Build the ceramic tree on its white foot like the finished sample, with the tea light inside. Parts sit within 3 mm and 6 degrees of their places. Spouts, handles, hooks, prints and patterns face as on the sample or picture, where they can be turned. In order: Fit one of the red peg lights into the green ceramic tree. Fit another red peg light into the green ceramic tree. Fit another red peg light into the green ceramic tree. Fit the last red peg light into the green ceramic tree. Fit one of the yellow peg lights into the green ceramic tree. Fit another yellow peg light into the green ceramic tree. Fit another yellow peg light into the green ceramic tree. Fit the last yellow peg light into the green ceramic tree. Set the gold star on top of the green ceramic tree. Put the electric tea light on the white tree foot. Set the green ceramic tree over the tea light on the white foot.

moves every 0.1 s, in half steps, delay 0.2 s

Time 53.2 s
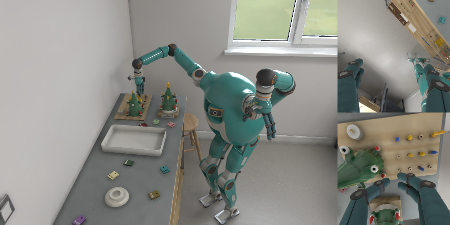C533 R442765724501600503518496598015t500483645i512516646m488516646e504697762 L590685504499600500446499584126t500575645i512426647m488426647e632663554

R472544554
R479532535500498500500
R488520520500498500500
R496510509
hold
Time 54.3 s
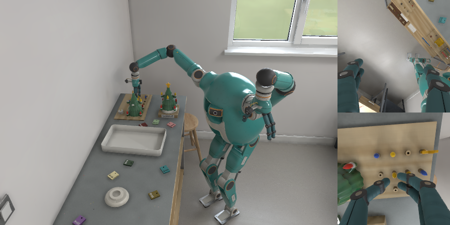C533 R434778739500600503514497599015t500483645i512516646m488516646e502699762 L590685504499600500446499584126t500575645i512426647m488426647e632663554

R498526500i500496500m500495500
R500518500t500504500
R500510500t500504500i500496500m500495500
Rt500504500i500496500m500495500
Rt500504500i500496500m500495500
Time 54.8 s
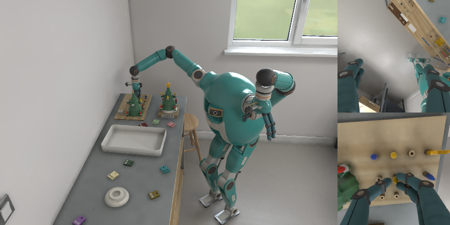C533 R434784739500600504514496599008t500487645i512512646m488511646e500700761 L590685504499600500446499584126t500575645i512426647m488426647e632663554

Rt500499500i500501500m500495500
Rt500502499i500499499m500499499
Ri500498499
Rt500504498
Rt500503499m500499500
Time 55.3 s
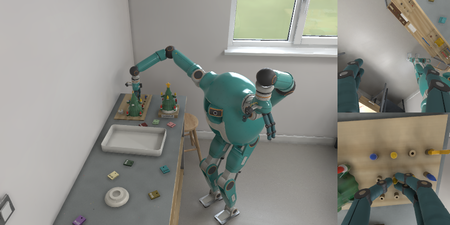C533 R434784739500600504514496599003t500489645i512511646m488507647e500700761 L590685504499600500446499584126t500575645i512426647m488426647e632663554

R500498500
R500490500i500497499
R500478498m500498499
R498460489500496500500
R494446479500494500500
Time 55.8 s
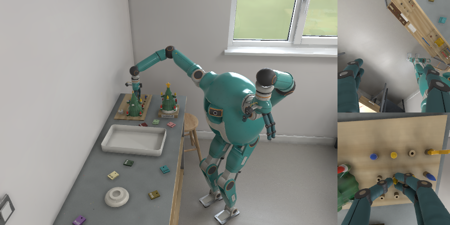C533 R434783739500600504514496599002t500490645i512510646m488508647e501700761 L590685504499600500446499584126t500575645i512426647m488426647e632663554

R485442459500492500500
R475444438500488500500
R467450425500484500500
R463454424500484500500
R462458422500484500500
